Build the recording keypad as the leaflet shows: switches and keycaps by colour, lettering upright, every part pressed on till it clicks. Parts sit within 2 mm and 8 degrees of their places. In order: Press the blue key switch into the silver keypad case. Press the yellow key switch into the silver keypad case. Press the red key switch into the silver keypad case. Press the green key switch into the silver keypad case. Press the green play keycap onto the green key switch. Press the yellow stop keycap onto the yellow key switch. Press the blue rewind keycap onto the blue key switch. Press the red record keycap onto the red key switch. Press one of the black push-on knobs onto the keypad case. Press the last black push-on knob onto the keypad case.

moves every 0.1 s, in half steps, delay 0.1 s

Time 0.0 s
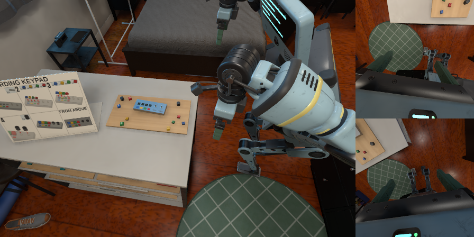C556 R545618435500600500536500593110e593599484 L529618323500600500536500593110e594589288

hold
B501500503
B503499510
B506498520
B509498530
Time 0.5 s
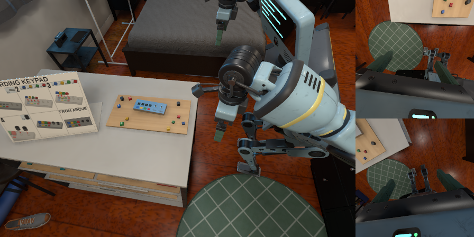C556 R544618433500600500535500594110e592599483 L530618321500600500534500594110e594589288

B512497539
B514497548
B516496556
B519496563
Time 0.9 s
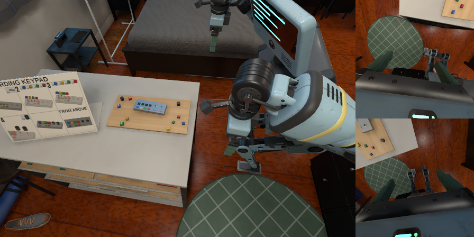C556 R534618422500600500522500597110e577599479 L535618309500600500522500598110e602589285

B521496569
B522496574
B523495578
B524495580
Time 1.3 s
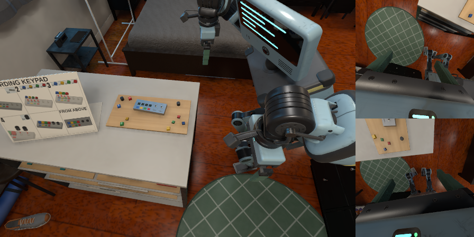C556 R522618402500600500501500600110e553599466 L547618291500600500500500600110e617589282

B524495580
B524496580
B523496579
B522496576
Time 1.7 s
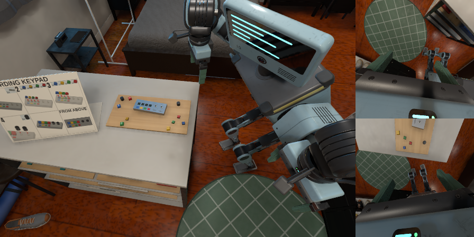C556 R514618376500600500477500597110e528599446 L564618275500600500476500597110e635589282

B521495572
B520495567
B518496561
B516497553
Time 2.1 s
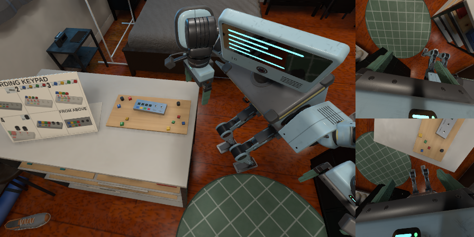C556 R512618352500600500457500590110e511599423 L583618264500600500456500590110e651589286

B513497544
B511497536
B508498527
B505499517
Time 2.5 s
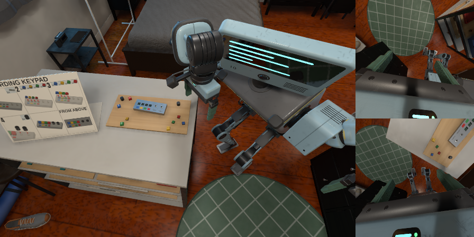C556 R513618337500600500446500584110e502599406 L595618259500600500445500584110e660589290

hold
hold
hold
hold
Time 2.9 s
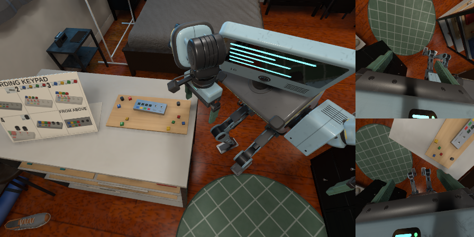C556 R514618335500600500444500583110e501599402 L597618259500600500444500583110e662589291

hold
R491510508500502500460 L496498505
R482522519500504500460 L490494514e498502494
R464538533500506500460 L483488525e494504487
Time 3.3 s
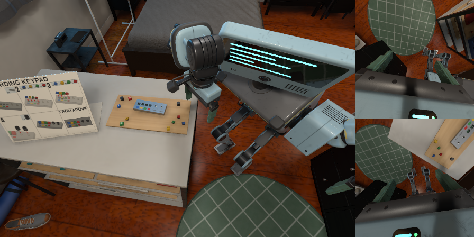C556 R513620336500600500445500584097e500600403 L596618259500600500444500583110e662589291

R452554543500508500460 L477484534e490502488
R446562552500510500460 L473482539e485500491
R445564555500510500463 L473482539e483498492
R447562554500510500500 L473482539e483496492
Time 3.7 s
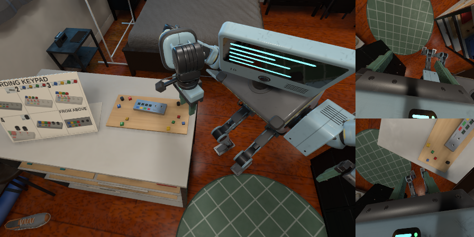C556 R502631346500600500450500587040e490606414 L591614267500600499444500583110e660589289

R446562552500510500500 L473480539e480494492
R444564553502510499500 L474480541e478496493
R444564553502510499500 L474482541e477496494
R444564553500510500500 L473482539e475494495
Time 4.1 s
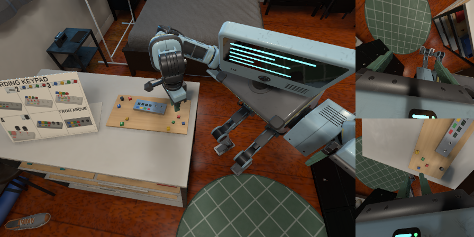C556 R490645358500600500457500590024e482614428 L585610275500600499444500583110e655588288

R446562552500510500500 L473482539e473492496
R444564553500510500500 L473482539e473492496
R444564553500510500500 L473480539e472492497
R446562552500510500500 L473480539e470492498
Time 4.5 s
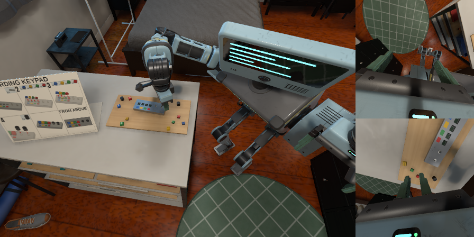C556 R478659369500600500464500593024e478624442 L579606284500600500444500583110e649586287

R451558549500510500500 L473482539e468492499
R463544539501508502500 L473482539e468492499
R475528524501504502500 L476484537e471490507
R488518510500502500500 L481488526e478492507
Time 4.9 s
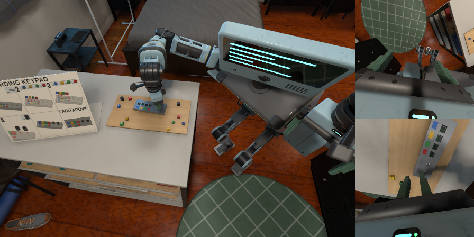C556 R469670379500600500470500595024e477632453 L574602293500600500444500583110e642584287

R497514502 L489492517e485496503
L496496508e494498499
R502502499 Le499500498
L500500500
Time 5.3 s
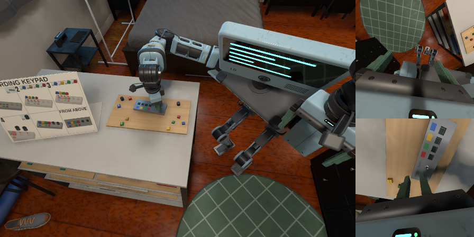C556 R468673379500600500471500596024e477633454 L572601296500600500444500583110e639583288

hold
R502500499
R511504495500502500500
R526508488500504500500
R548516475500508500500
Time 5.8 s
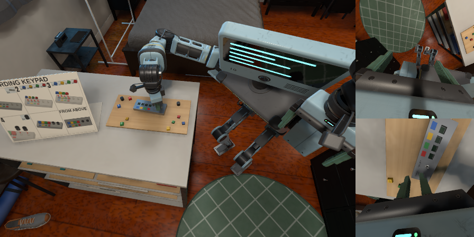C556 R469673379500600500471500596024e477633454 L571601296500600500444500583110e639583287

R568522465500512500500
R577524461500514500500
R579524460500514500500e497486459
R580524462500514500500
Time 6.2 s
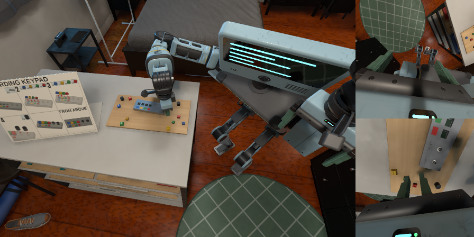C556 R482677372500600500479500598024e476633448 L572601296500600500444500583110e639583287

R574522463500514500500
R556518473499510498500
R536512481499506498500
R518504491
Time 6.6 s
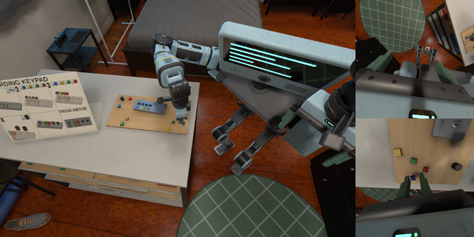C556 R496682365500600501488499599024e475631439 L572601296500600500444500583110e639583288

hold
R500500500
hold
R498502501
R498510501500502500500
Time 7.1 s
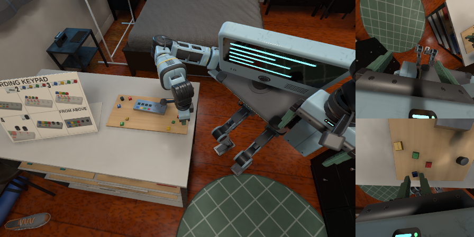C556 R500683364500600500490500599024e475631437 L572601296500600500444500583110e639583288

R499520503500504500500
R501522502
R500518500
hold
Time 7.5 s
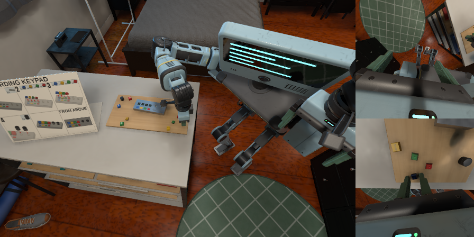C556 R500685364500600500491500600024e475633437 L572601296500600500444500583110e639583287

R500504500
R500502500500500500476
hold
hold
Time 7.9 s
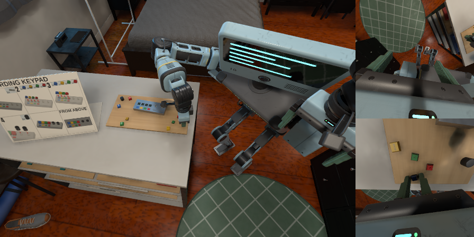C556 R500687364500600500491500600024e475633437 L572601296500600500444500583110e639583287

hold
hold
hold
R500476500
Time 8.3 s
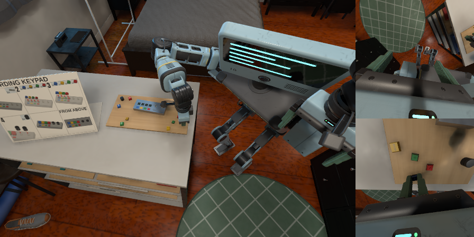C556 R500687364501600500491500600015e475633437 L572601296500600500444500583110e639583287

R498454501e508470504
R487446506498502501500e509470513
R470452517500506500500
R442472531500510500500
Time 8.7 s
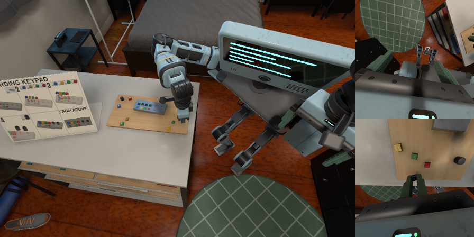C556 R499680364500600500492500600013e476629439 L572601296500600500444500583110e639583287

R419490541500512500500
R408500549500514500500
R404502551501516502500
R404502551501516502500e507512548
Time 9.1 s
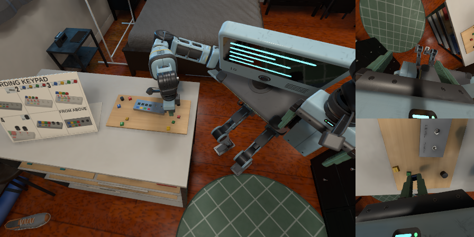C556 R483676373501600500501500600013e476632449 L571601296500600500444500583110e639583287

R404500551501516502500e508506538
R405498548500516500500
R405500548500516500500
R406502550501514502500
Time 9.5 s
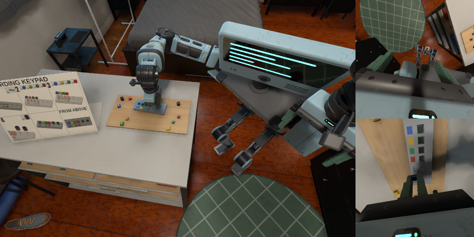C556 R464676382500600500511500599013e478634458 L572601296500600500444500583110e639583287

R413502545501514502500
R434512534501512502500
R458524520501506502500
R481526510
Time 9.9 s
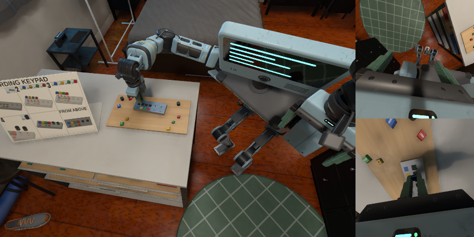C556 R444677393501600500523500597013e478637460 L572601296500600500444500583110e639583287

R492518503498502501500
R500510500
R502504499500500500500
hold
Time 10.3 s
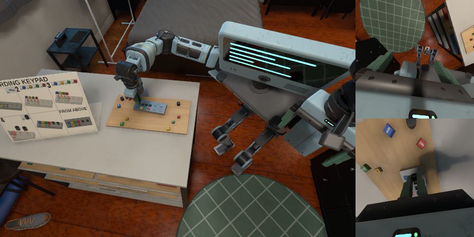C556 R441681394500600500524500597013e478639461 L572601296500600500444500583110e639583287

hold
R499502498e501492497
R499504498
R499506498
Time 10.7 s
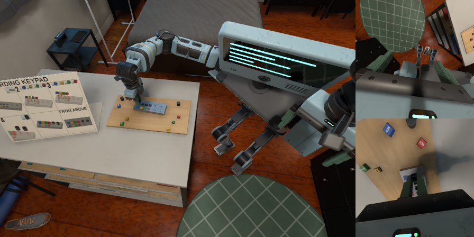C556 R441681394500600500524500597013e478638461 L572601296500600500444500583110e639583287

R499510498
R500514500
R500516500
R500522500
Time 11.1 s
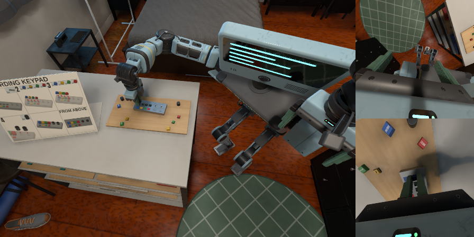C556 R441683394500600500524500597013e478638461 L572601296500600500444500583110e639583287

R500528500
R500528500
R500528500
hold
hold
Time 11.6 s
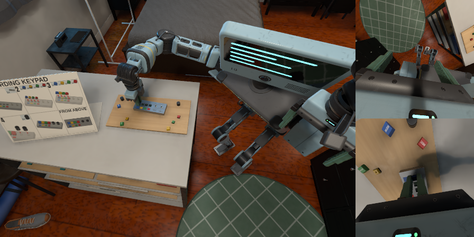C556 R441684394499600500524501597013e478639461 L572601296500600500444500583110e639583287

R500514500
R500504500501500497510
R500500500501500497508
R500500500500500500500
hold
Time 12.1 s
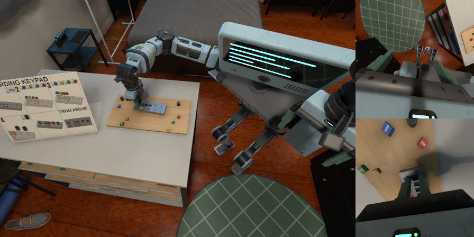C556 R441684394501600500524500597021e478639461 L571601296500600500444500583110e639583287

hold
hold
R500478500
R499456498500500500503
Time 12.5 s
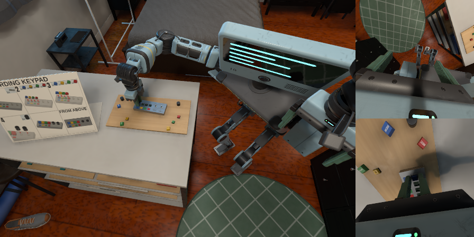C556 R441683394500600500524500597021e478639461 L572601296500600500444500583110e639583288

R494458487500498500500
R485478474500494500500
R470492455500490500500
R458498436500486500500
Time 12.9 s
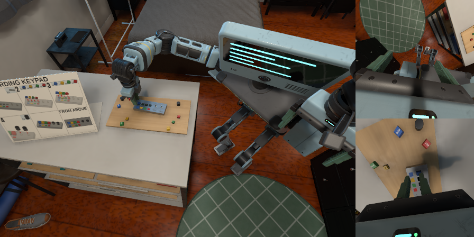C556 R439676390500600500521500598024e477636457 L572601296500600500444500583110e639583288

R455500427500484500500e486490406
R457504430501484502500e492492407
R466518448501488502500e497500430
R476532468500492500500
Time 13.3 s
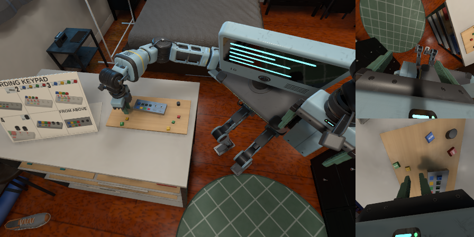C556 R430676377501600500511500599024e475634438 L572601296500600500444500583110e639583288

R487530484
R496522493
hold
R501504502
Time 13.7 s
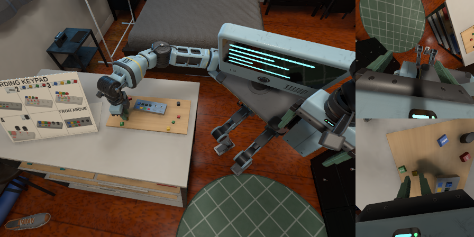C556 R427682372501600500508500600024e474637432 L572601296500600500444500583110e639584288

hold
hold
R500512500
R501522502
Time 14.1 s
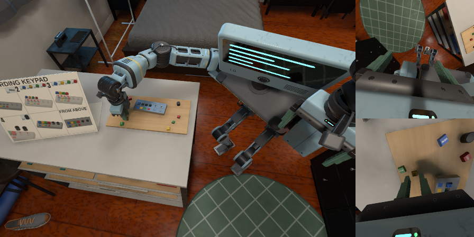C556 R427683372500600500508500600024e474637433 L572601296500600500444500583110e639584288

R501524502500502500500
R500516500
R500508500
R500504500
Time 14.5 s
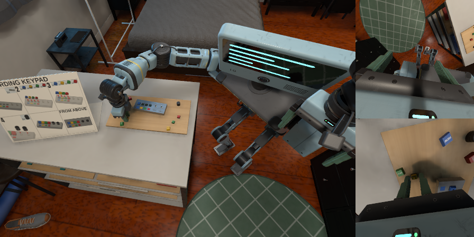C556 R427687372500600500509500600024e474639434 L572601296500600500444500583110e639584288

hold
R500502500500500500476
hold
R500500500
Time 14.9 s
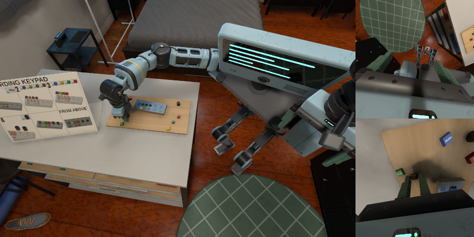C556 R427687373500600500509500600014e473639434 L572601296500600500444500583110e639584288

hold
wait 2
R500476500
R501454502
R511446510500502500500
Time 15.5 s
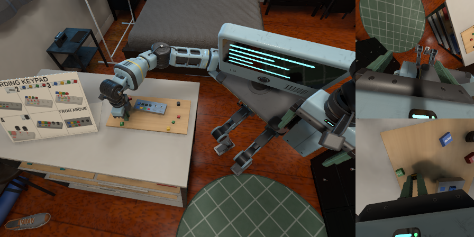C556 R427686373501600500509500600013e474638434 L571601296500600500444500583110e639584288

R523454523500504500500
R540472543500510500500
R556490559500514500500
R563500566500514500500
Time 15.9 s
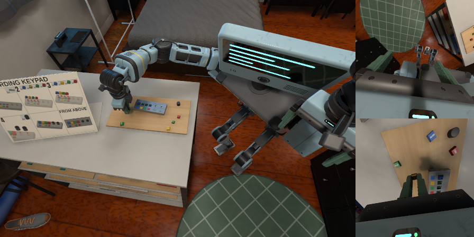C556 R432676377500600500512500599013e475635441 L572601296500600500444500583110e639584288

R563502564499514498500
R548514548501512497500e516504564
R531524532501508497500e511504543
R514526515e505508523
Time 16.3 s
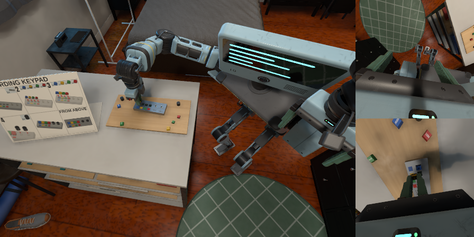C556 R445677390500600500522500597013e478636459 L572601296500600500444500583110e639583288

R503520505e501510509
R500510500
hold
hold
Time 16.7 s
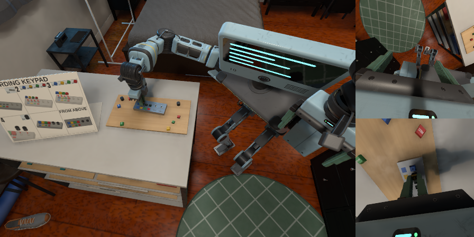C556 R446681392501600500524500597013e478637462 L571601296500600500444500583110e639583287

R500500500
hold
R500504500
R501506502
R501508502
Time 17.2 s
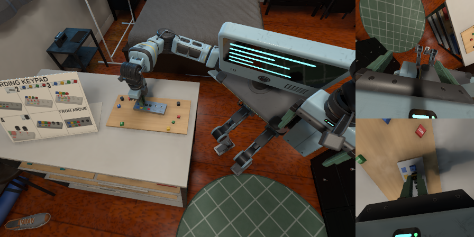C556 R446681392501600500524500597013e478638462 L572601296500600500444500583110e639583288

R500510500
R500514500
R500516500
R500522500
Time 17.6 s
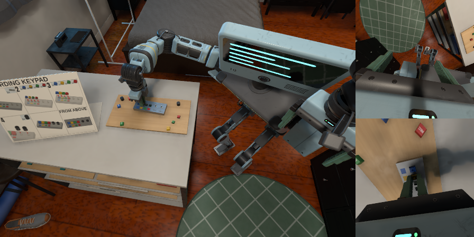C556 R446683392500600500524500597013e478638462 L572601296500600500444500583110e639583288

R500528500
R500528500
R498528501502500499500
hold
